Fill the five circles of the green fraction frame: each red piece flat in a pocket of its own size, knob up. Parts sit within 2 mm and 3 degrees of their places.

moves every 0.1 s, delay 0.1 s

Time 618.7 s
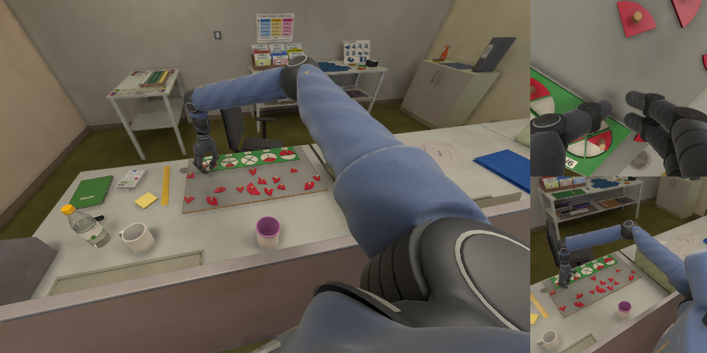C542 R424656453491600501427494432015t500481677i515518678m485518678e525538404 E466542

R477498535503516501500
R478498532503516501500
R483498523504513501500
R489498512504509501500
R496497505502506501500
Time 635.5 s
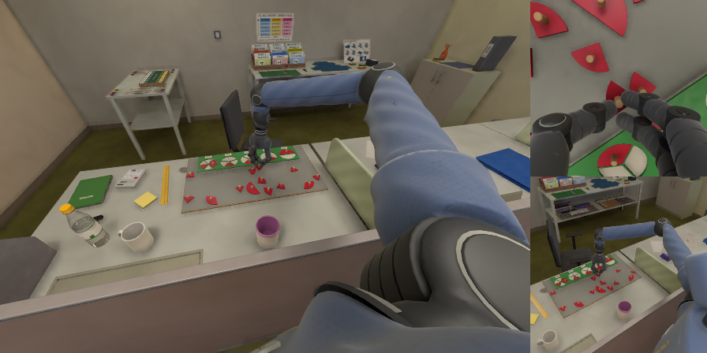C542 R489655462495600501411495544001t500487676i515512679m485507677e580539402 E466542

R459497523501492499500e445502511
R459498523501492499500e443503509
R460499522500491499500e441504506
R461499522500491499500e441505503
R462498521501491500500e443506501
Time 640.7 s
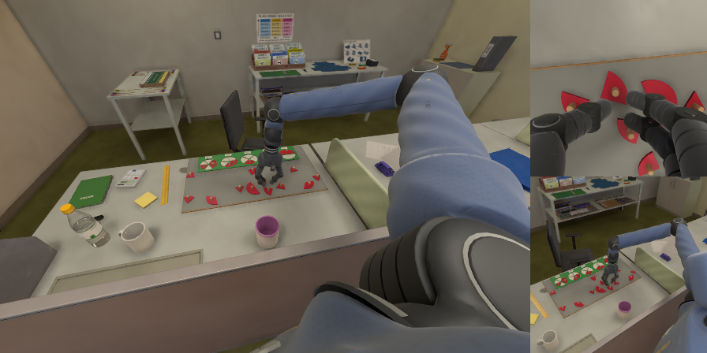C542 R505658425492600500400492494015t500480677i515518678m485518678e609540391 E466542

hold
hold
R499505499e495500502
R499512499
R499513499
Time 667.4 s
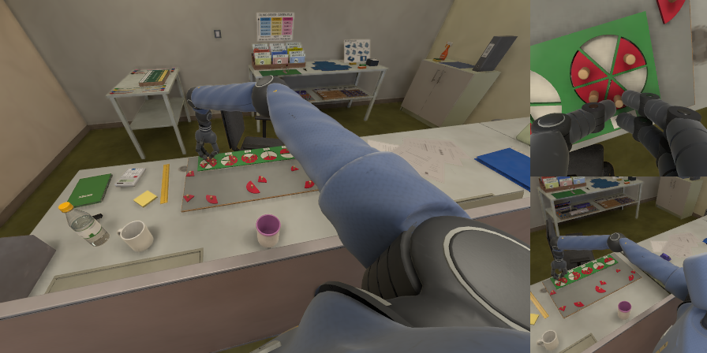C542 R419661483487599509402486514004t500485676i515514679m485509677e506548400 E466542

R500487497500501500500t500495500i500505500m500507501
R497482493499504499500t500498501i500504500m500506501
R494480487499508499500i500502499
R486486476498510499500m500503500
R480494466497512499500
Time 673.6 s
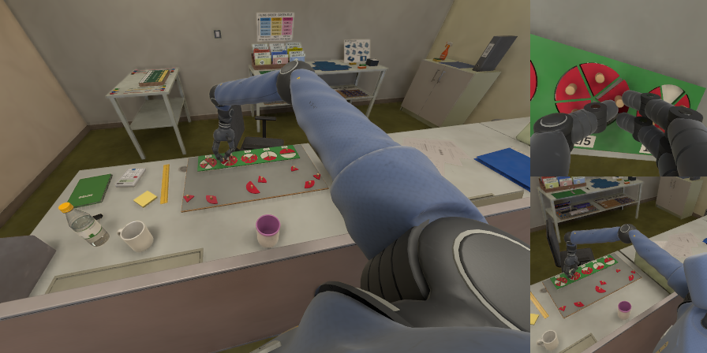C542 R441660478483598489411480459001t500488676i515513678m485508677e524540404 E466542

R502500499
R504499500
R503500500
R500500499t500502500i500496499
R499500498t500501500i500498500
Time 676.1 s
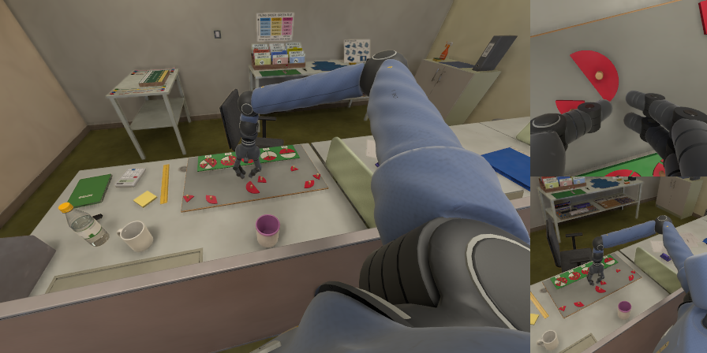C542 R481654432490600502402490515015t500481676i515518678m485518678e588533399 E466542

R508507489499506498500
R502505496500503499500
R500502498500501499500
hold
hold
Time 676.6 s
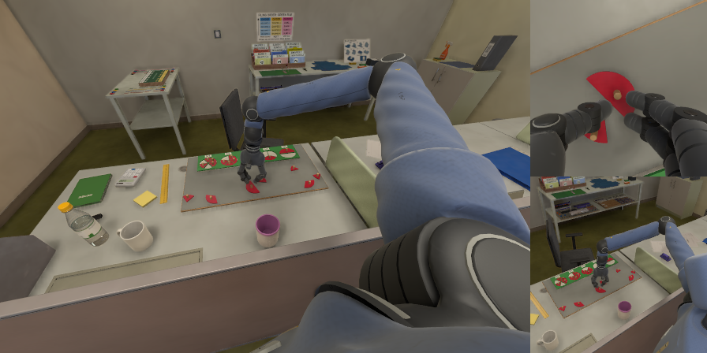C542 R484656428492600502403492523015t500481676i515518678m485518678e589534399 E466542

R500504499
R499511499
R499513499
R500510499t500504500i500496500m500496500
R500506498t500505500i500495500m500495500
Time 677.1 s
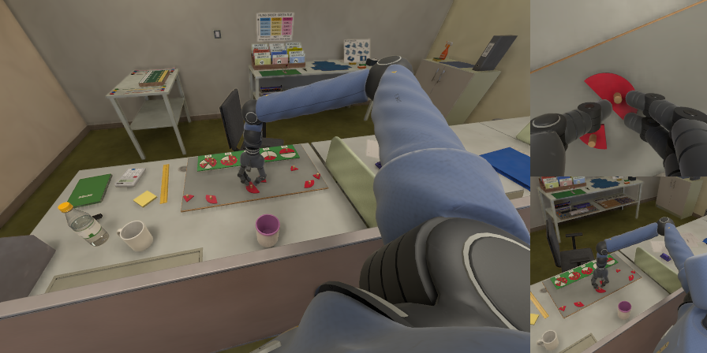C542 R484661428493600502403492523015t500481676i515518678m485518678e588537399 E466542

R499503498i500495500m500495500
Rt500505500i500495500m500495500
Rt500505500i500495500m500495500
R500498499t500499500i500499500m500495500
R500497499t500501500i500498499m500499500
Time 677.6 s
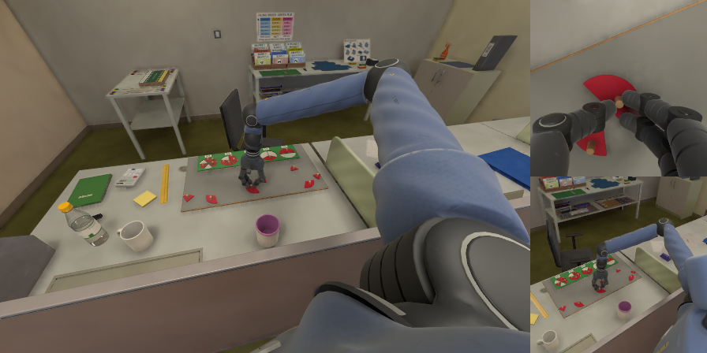C542 R484663428493600502403492523003t500487677i515513679m485510678e588538400 E466542

R500493499t500504498i500495498m500499499
R501487500500499500500t500506498m500499499
R504478504500495500500e503490498
R508474510500490500500i500495498e505487497
R516480520501486499500t500503499e510491496
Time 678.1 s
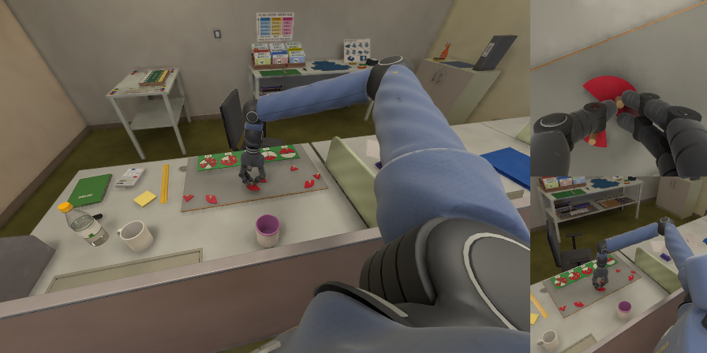C542 R485657430492600501402492518001t500487676i515513679m485508677e590533398 E466542

R524491530501484499500e511496496
R528497536501483499500e508498497
R529498538501483500500e508499497
R530498538501483500500e505500498
R530498537501483499500t500504498e503501499
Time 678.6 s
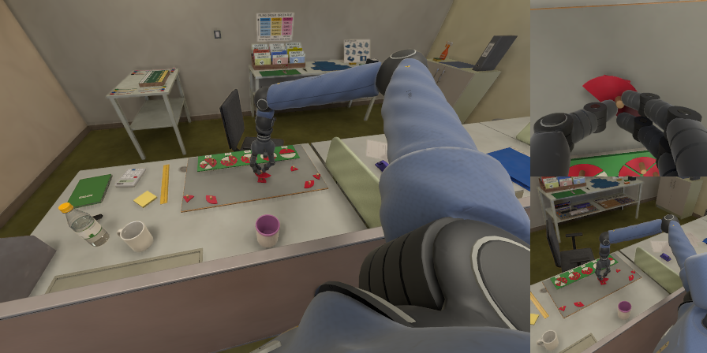C542 R500654448492600500401493486001t500487677i515513679m485508677e595531396 E466542

R529498537502483499500
R529498538502483500500e497499501
R529498538502483500500e494497502
R530498538502483499500
R530498538502483499500e491507504
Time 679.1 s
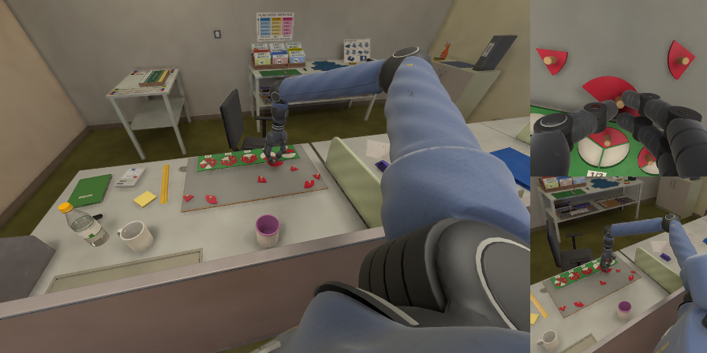C542 R516654470493600500411493454000t500488676i515513679m485508677e594530396 E466542

R529498537502483500500e491514505
R528498536502483500500e486509506
R527499535502483500500
R521501527502484500500
R514504518502486499500
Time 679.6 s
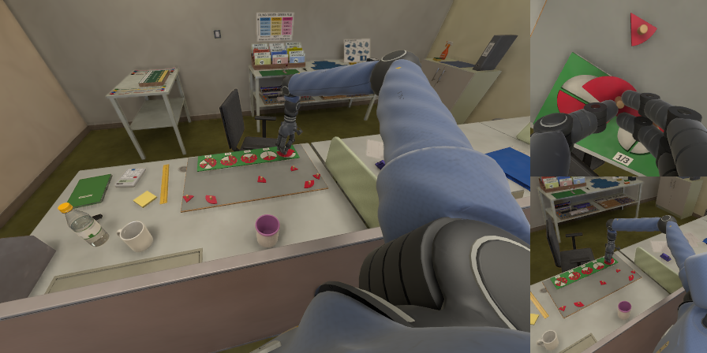C542 R532654491492600499431494428000t500488676i515513679m485508677e588533399 E466542

R507508508502491499500e489515505
R502509501501497500500e496518503
R501506498t500502499
hold
R499498498
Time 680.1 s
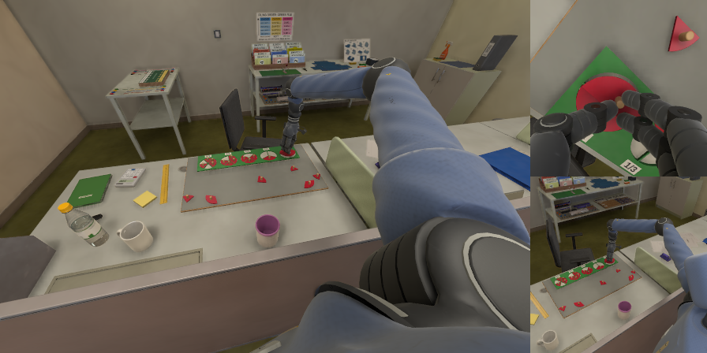C542 R535658494492600499439495421001t500487676i515513679m485508677e587537399 E466542

hold
R500499498
R500502498501499499500
R501504498501498499500
R500504498500498499500
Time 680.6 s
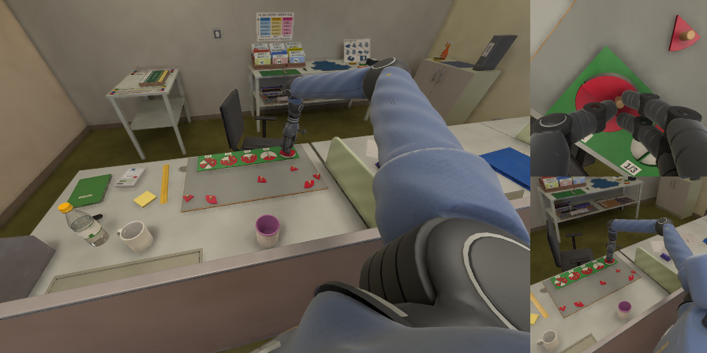C542 R535659494493600500440496420001t500487676i515513679m485508677e587537400 E466542

R500502498
R500499497
R501498495
R500499496
R500500498t500502500i500496499
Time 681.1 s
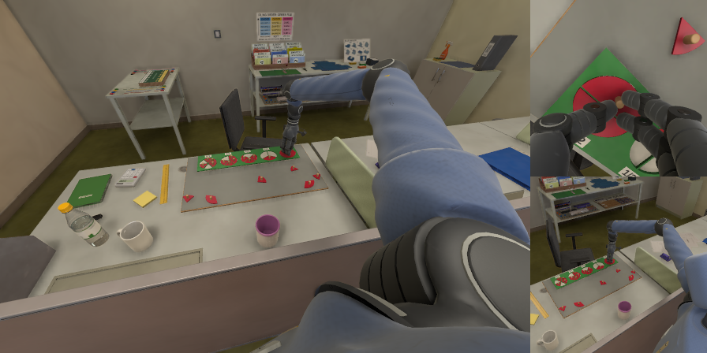C542 R536660493494600500441496419001t500487676i515512678m485508677e587538399 E466542

R499501499t500501500i500499500
R499500500t500500499i500501500m500501500
Rt500499499i500503500m500503500
Rt500497499i500504500m500504500
R500493498t500496500i500505500m500505500
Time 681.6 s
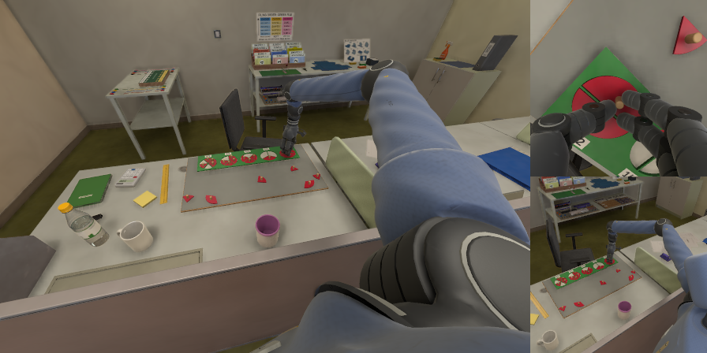C542 R535661494494600500441496419004t500485676i515514679m485510677e587538400 E466542

R501486497t500495501m500507501
R504481493500503500500t500497501
R508481488500506500500
R516487478499508500500m500502500
R524494468498510500500
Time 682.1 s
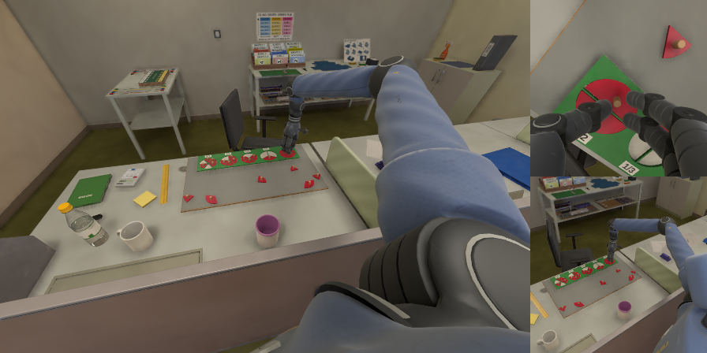C542 R538654490494600500436496423015t500481677i515518679m485517678e596535396 E466542

R529498463498510500500m500501500e540501483
R530498461499510500500i500500499
R530498460498510500500
R529498461498509500500
R530499461498509500500
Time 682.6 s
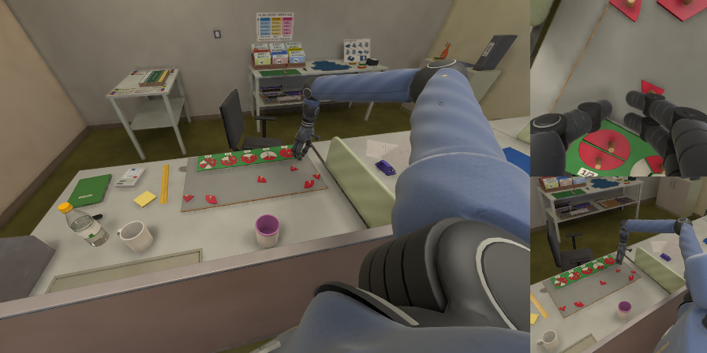C542 R554654470494600499422495437015t500480677i515518678m485518678e622537383 E466542

R530499461498510500500
R527499464498510500500e531509477
R523500468498509500500e526506479
R515504478498508500500
R508507488498506500500
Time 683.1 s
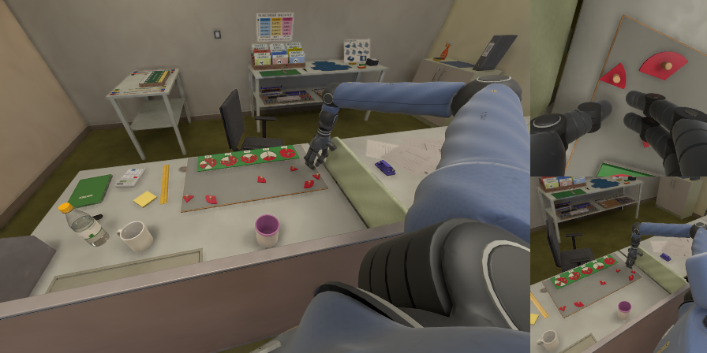C542 R568654451493600499412493452015t500480677i515518678m485518678e640541370 E466542

R503505495
hold
hold
hold
hold
R500498499
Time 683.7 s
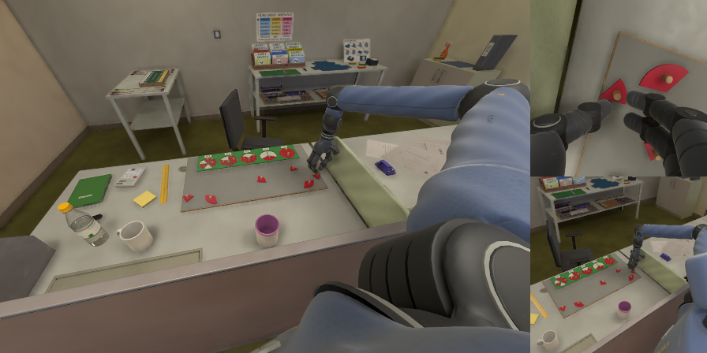C542 R570656450493600497411493456015t500480677i515518678m485518678e640542370 E466542

R500498500
hold
hold
hold
R499505498
R499511498
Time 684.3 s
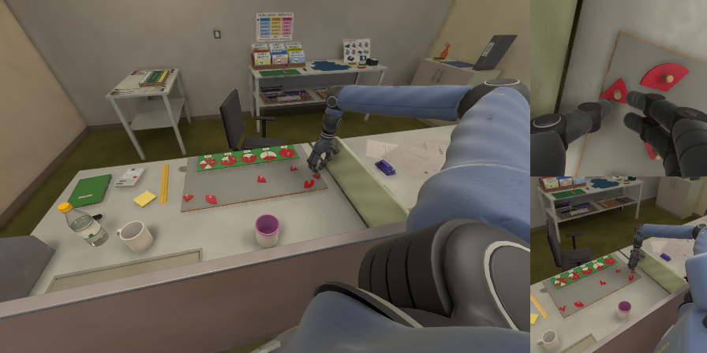C542 R570658450493600497411493456015t500480677i515518678m485518678e640542370 E466542

R500512498
R500510499t500505500i500497500m500496500
R500507499t500506499i500496500m500495500
R499503498i500496500m500495500
Rt500505500i500496500m500495500
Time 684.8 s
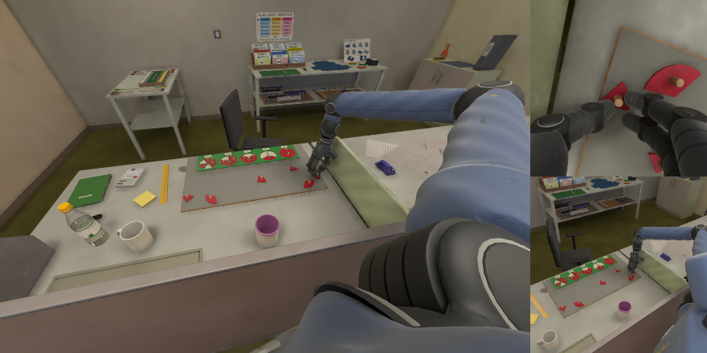C542 R570663450493600497411493456006t500485676i515515678m485514678e639543371 E466542

Rt500504500i500496500m500495500
R500498499t500499500i500501500m500495500
R500497499t500501499i500499499m500499499
R500493499t500504498i500496498m500499498
R499487499500501500500i500496499m500500499
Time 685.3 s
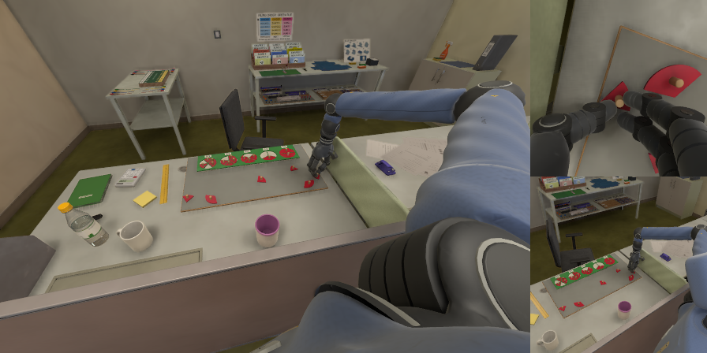C542 R570662450493600497411493456002t500487676i515514678m485509677e639543370 E466542

R493478500500503500500
R485473501500506500500
R471480504499508500500
R459491506499509501500e472489522
R450496508499510501500e466490526
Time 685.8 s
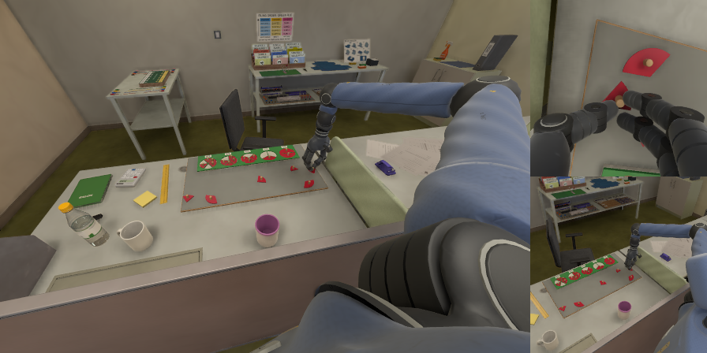C542 R558653452492600497406491467001t500488676i515514678m485509677e633539375 E466542

R448497508499510501500e466495525
R448499507500510501500e464496524
R449498508500510501500
R449497508500509502500
R449498508500509502500
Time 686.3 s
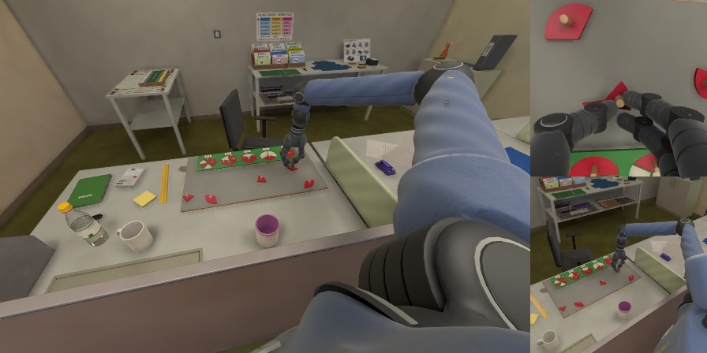C542 R529653457490599497402490485001t500488676i515514678m485509677e614536388 E466542

R448498507500510501500
R448498508500510501500
R448498508500510502500e460500517
R449498508500510502500
R449497507500510501500
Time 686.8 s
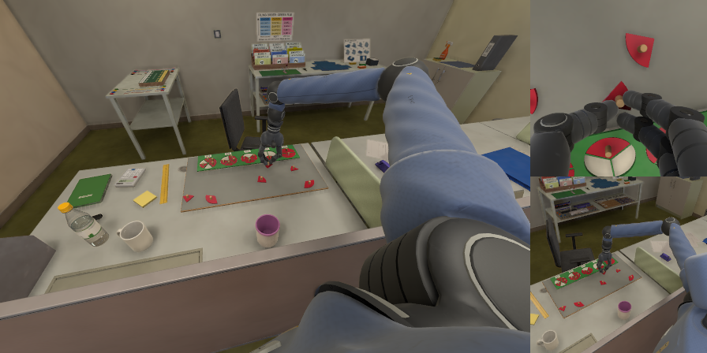C542 R500653462487599498401488505001t500488676i515514678m485509677e593536398 E466542

R448498507501510501500
R448498508501510502500
R449498508500509502500e457504510
R449498508500509501500
R448497508501510501500
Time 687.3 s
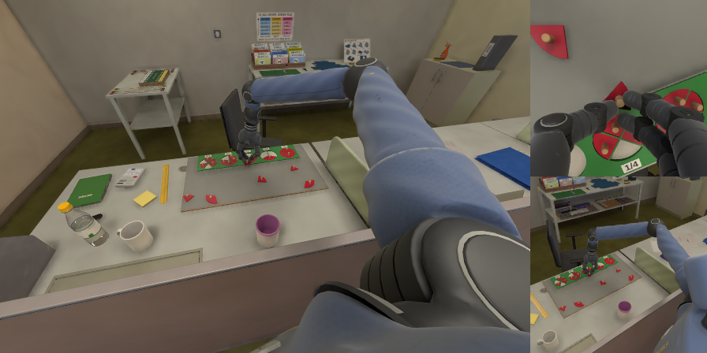C542 R472653467485599500404486523001t500488676i515514678m485509677e568537404 E466542

R448498507501510501500
R449498507501510502500
R449498507501510502500
R449498508501510501500e449507501
R448498507501509501500e444508498
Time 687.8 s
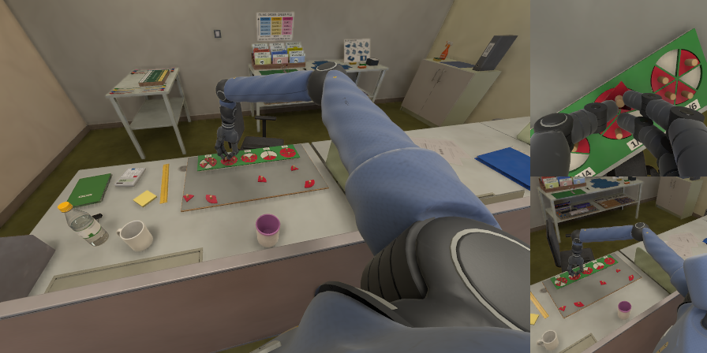C542 R443653472484599503410484541001t500488676i515514678m485509677e542542406 E466542

R448498507501509501500e445509497
R449498507501510502500e445512493
R452498507501510502500e446511491
R464503505501509501500
R475504503502508501500
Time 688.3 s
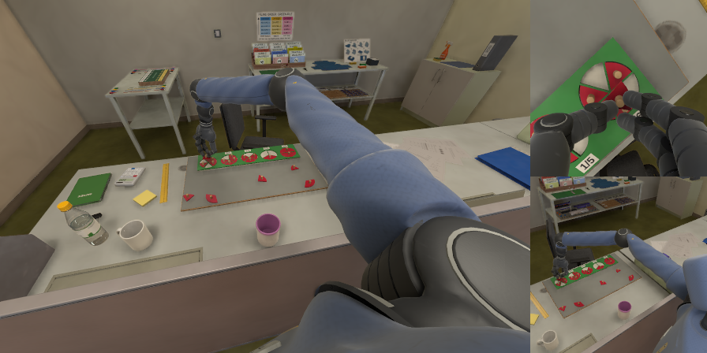C542 R417652477482598506420482557001t500488676i515514678m485509677e515545402 E466542

R488509501502505501500t500502500i500495498
R496509500501502501500
R500506500
hold
hold
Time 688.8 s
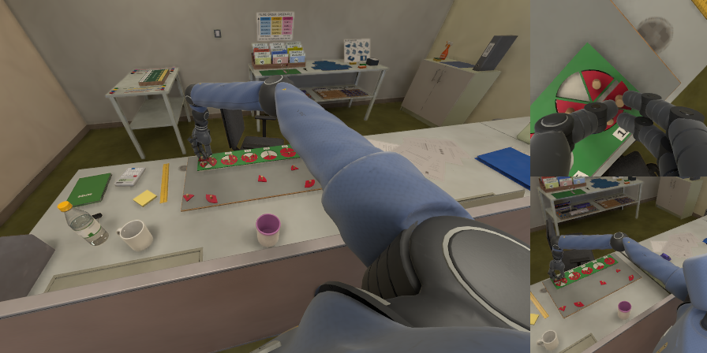C542 R414657478482598508423481560001t500488677i515514678m485509677e511548401 E466542

hold
R501498498
hold
R501500498500501499500
R501502498500502497500
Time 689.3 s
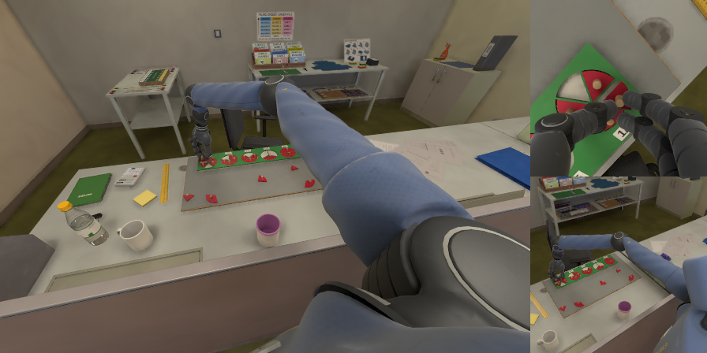C542 R414657478482598508423481561001t500488677i515514678m485509677e511548402 E466542

R501503497500502497500
R500503498
R502501498
R503499497
R503499497
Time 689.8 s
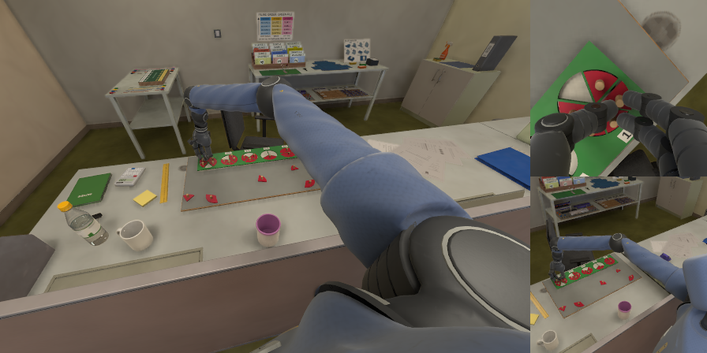C542 R415659477485598508424483562001t500488677i515514678m485509677e510549401 E466542

R501500498
R500501498t500502499i500498499m500499500
R499501499t500501500i500499500
Rt500498500i500502500m500501500
Rt500496500i500503500m500503500
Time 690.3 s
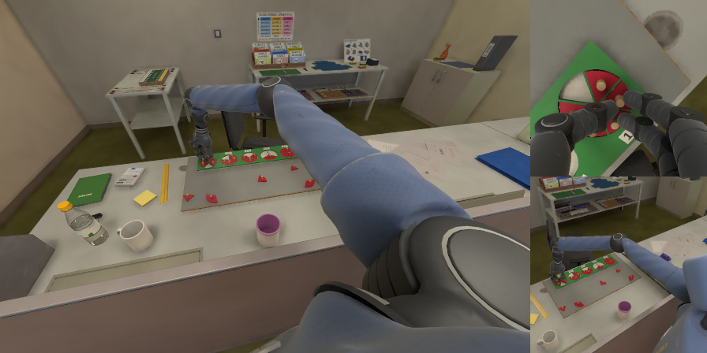C542 R415660477485598508423483562002t500488677i515515678m485509677e510550401 E466542

R500496498t500495500i500504499m500505499
R500490498t500493500i500504500m500506500
R500484495500499500500i500502500m500505500
R500480489500496499500t500497500i500500501m500504501
R499483479500494498500i500499500
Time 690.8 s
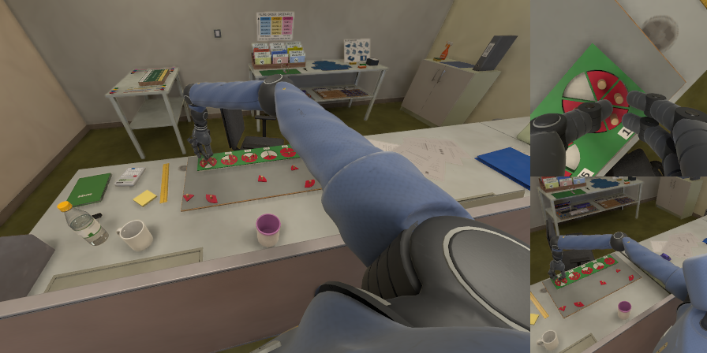C542 R415654475485599508422483560015t500480677i515519678m485516677e512546401 E466542

R497491466500493498500m500502501
R496496457499492498500e511495502
R496498453499491498500e510495502
R497499451499491498500e509498502
R496497452499491498500e506497501
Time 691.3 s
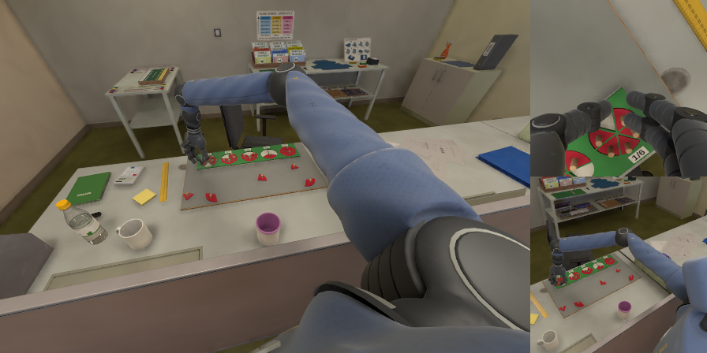C542 R413652450488599506412486546015t500480677i515518678m485518678e520541403 E466542

R496500451498491498500e503500501
R495498451499491498500e500499500
R495498451499491498500e499499500
R496501451499491498500e499503500
R496498455499491498500e496499499
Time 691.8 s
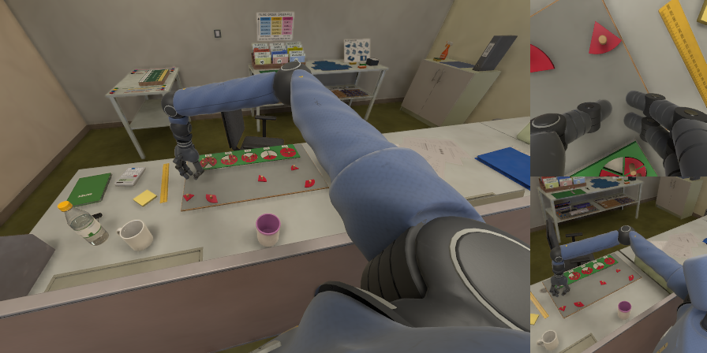C542 R411653426490599503406489532015t500480677i515518678m485518678e523540404 E466542

R497500457499491498500e493497498
R497501466499493498500e490491498
R498505480499495499500e490492498
R499506490499496499500e492496498
hold
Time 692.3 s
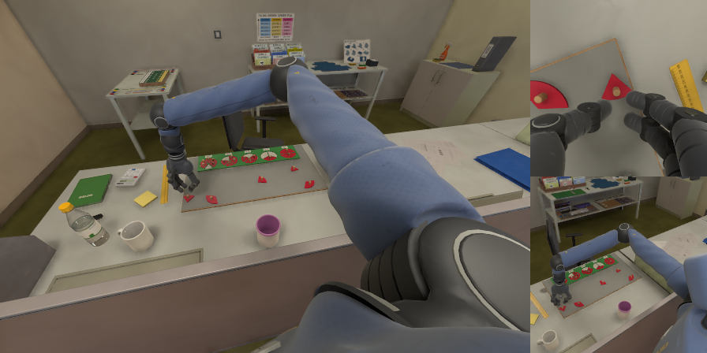C542 R410656412492600502402492520015t500480677i515518678m485518678e519536403 E466542

hold
hold
hold
R499499499
R499500499
R499506499
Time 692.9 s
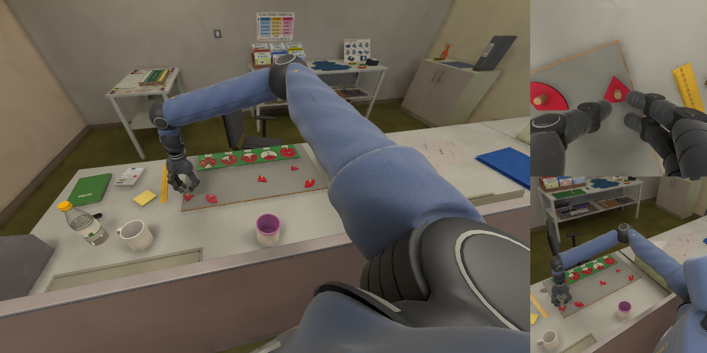C542 R410655412492600501402492520015t500480677i515518678m485518678e519536403 E466542

R499512499
R499513499
R499510499t500504500i500496500m500496500
R500507498t500505500i500495500m500495500
R500504498t500505500m500495500
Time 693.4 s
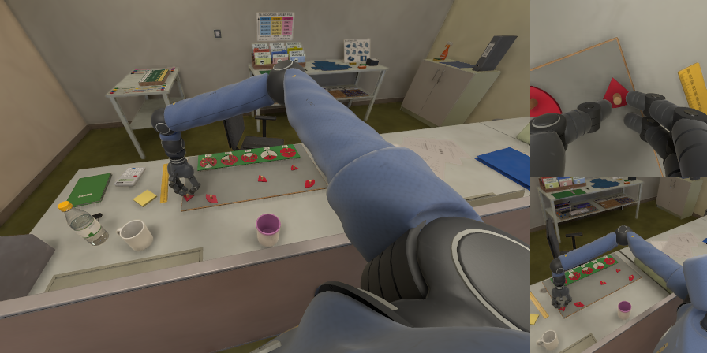C542 R409662412493600501402493520012t500482677i515517678m485516678e518540403 E466542

Rt500505500i500495500m500495500
Rt500505500i500495500m500495500
Rt500499500i500499500m500495500
R500498499t500502499i500498499m500499499
R500494499t500504498i500496498m500499499
